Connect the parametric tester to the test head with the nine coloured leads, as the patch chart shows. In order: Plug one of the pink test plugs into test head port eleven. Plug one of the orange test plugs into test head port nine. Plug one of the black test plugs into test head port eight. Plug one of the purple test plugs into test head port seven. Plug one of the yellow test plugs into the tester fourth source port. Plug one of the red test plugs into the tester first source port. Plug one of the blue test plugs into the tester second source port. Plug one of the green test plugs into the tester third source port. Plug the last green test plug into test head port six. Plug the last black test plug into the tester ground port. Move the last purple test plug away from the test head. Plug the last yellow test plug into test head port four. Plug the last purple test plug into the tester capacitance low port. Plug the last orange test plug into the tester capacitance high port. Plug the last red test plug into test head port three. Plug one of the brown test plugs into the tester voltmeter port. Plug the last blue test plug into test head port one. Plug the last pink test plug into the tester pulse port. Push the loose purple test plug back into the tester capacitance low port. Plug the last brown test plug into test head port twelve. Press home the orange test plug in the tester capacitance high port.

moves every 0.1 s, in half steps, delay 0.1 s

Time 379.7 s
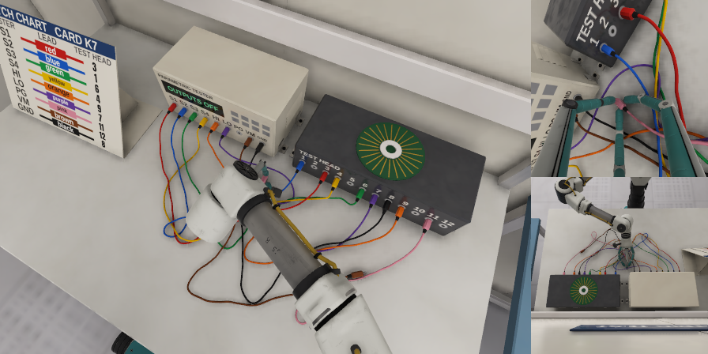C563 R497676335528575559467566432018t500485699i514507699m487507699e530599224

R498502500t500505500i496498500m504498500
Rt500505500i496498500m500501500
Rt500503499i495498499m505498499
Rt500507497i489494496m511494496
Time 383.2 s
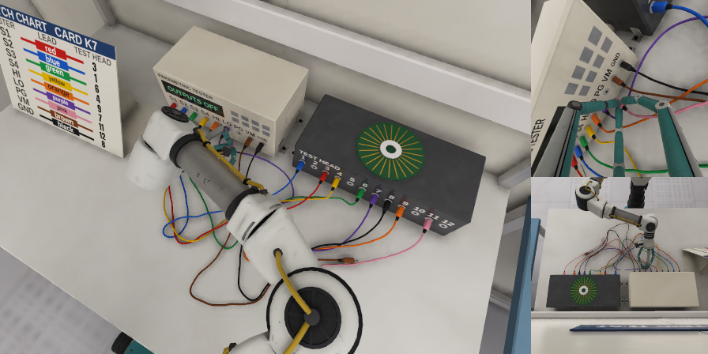C563 R476666356534573559464568436006t500494698i510504699m490505699e512594251

R506498520502500500500
R503500515
R504500511
R506500510
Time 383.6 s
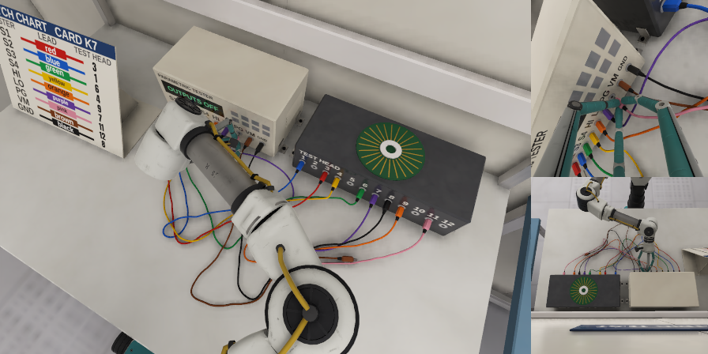C563 R478666360533574559463568436006t500494698i510504699m490505699e511596252

hold
R505500507
hold
R501500504
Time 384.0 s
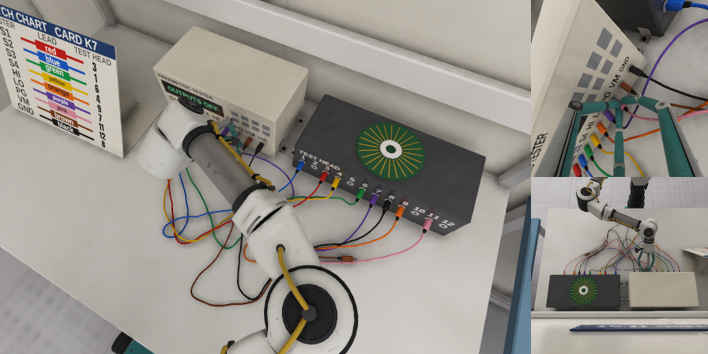C563 R478666361533574559463568436004t500497697i510504699m490505699e511596252

hold
Rt500504499i482494493m518492493
hold
hold
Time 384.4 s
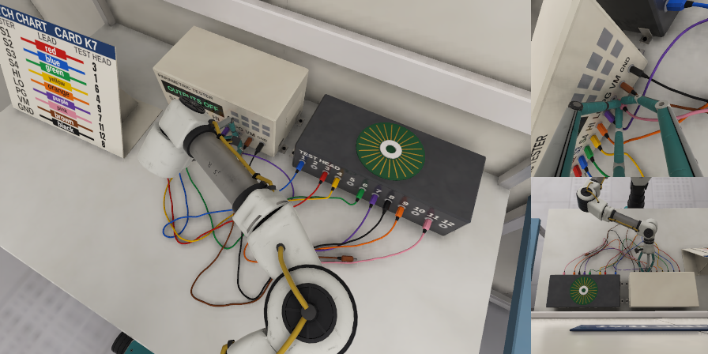C563 R479667362533574559463568436004t500497697i510503699m490505699e511596252

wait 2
Ri481495493
hold
Rm518493493
hold
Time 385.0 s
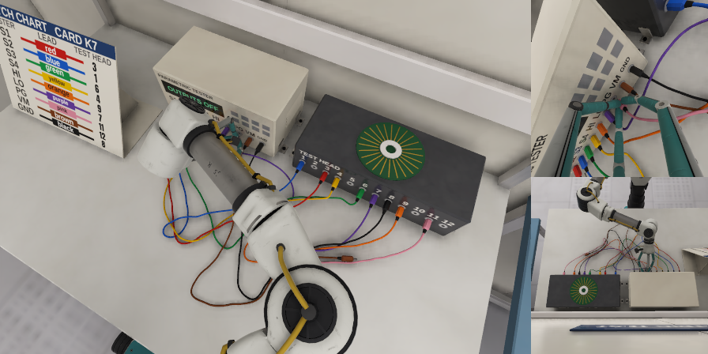C563 R479667362533574559463568436004t500497697i510504699m490505699e511596252

Ri482495493
hold
Ri482496493
Ri481496493m518493493
R500498502t500509496i474492489m525489489
R501498504t500510496i473491489m527488488
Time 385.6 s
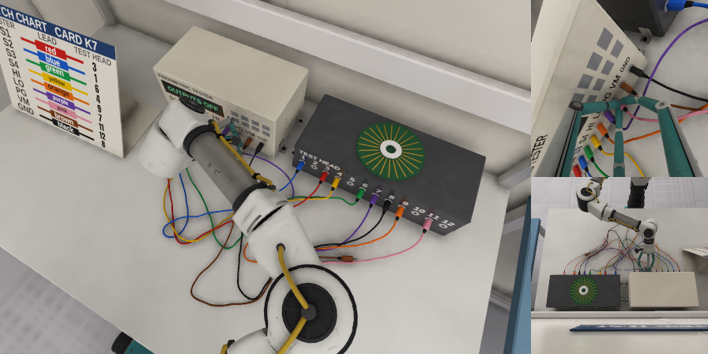C563 R479667362533574559463568436004t500497697i510504699m490505699e511596252

R504496509
R506496512i472491488m528488487
R507496514e495496505
R509496514i473491489m527489488e495496505
